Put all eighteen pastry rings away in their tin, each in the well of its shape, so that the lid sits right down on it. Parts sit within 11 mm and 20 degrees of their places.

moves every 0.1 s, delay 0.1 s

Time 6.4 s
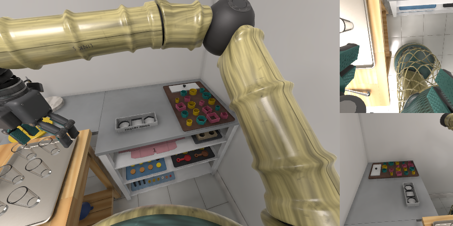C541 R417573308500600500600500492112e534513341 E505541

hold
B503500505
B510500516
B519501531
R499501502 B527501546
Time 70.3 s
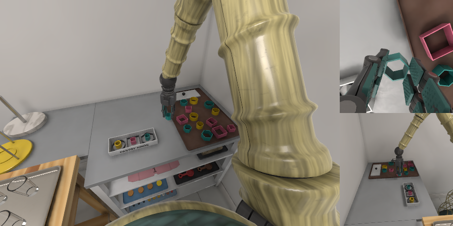C541 R495633404500600501597500476035e524479338 E476541

R466502466499481501500
R466503466500482501500
R466504467500482501500
R467505467499482500500
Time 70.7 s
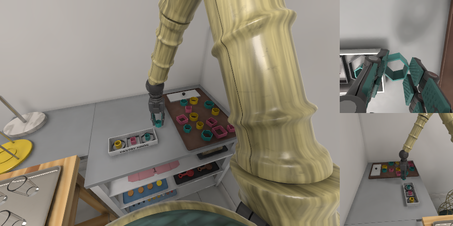C541 R480634389500600501600500505035e517476333 E476541

R470505470499483500500e488501496
R478506478500487500500
R486506487500493501500
R493504494499497501500
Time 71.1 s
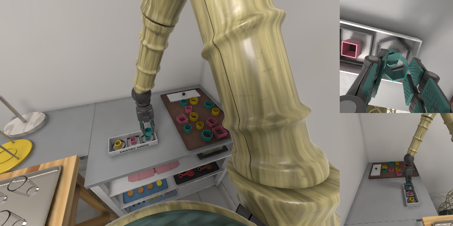C541 R467637375501600501595499530035e510477330 E476541

hold
hold
hold
R500500500
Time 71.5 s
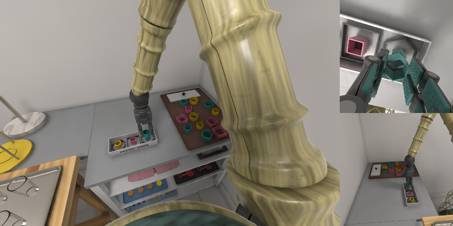C541 R466638374500600500595500532035e510477331 E476541

hold
hold
R501501500
hold
R500500500
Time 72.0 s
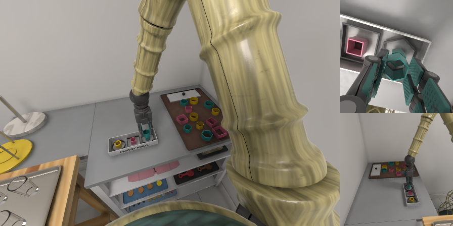C541 R466638374500600500595500532035e510478331 E476541

hold
hold
R500500501
R500501502
R500502502
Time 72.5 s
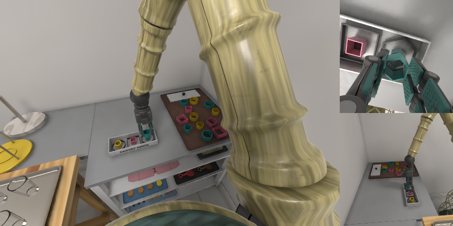C541 R466639375500600500595500532035e510478331 E476541

R499502502
R499502502
R500503501
R500504500
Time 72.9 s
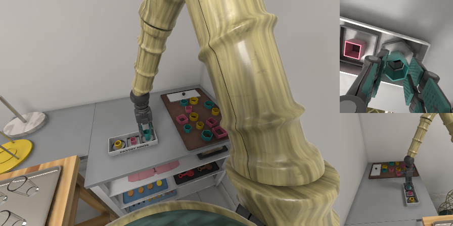C541 R466640376500600500595500532035e510479332 E476541

R500504500
R500505500
R500505499
R500504499
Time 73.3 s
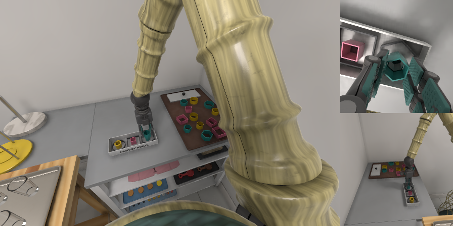C541 R466642376500600500595500532035e509480333 E476541

R500503499
R500504500
R500504500
R499504500
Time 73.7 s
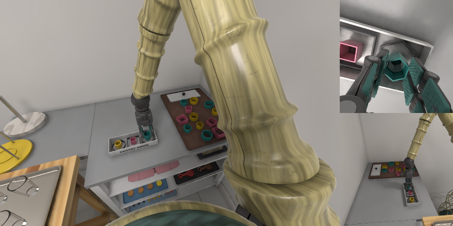C541 R466644376500600500595500532035e508481334 E476541

R500504499
R500505499
R500505500
R500505500
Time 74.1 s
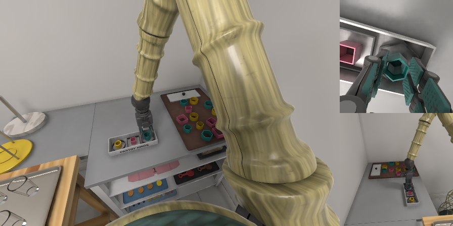C541 R466646376500600500595500532035e507482335 E476541

R500506500
R500504499500499500510
R500501500500499500505
R500500500
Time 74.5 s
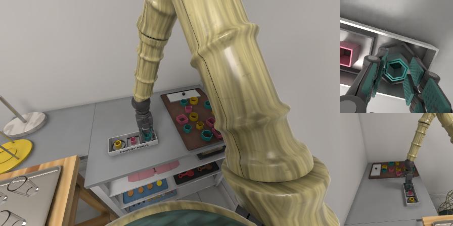C541 R466648375500600500595500532043e506484336 E476541

hold
hold
hold
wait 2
R500493500
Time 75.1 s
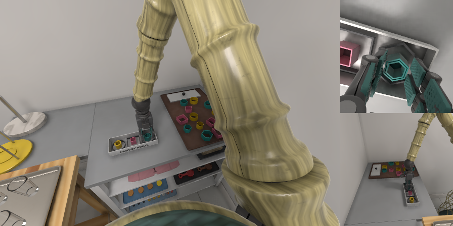C541 R466648376500600500595500532041e506484336 E476541

R502486500500501500500
R513484501500506500500
R526487502500511500508
R537490505500515500500
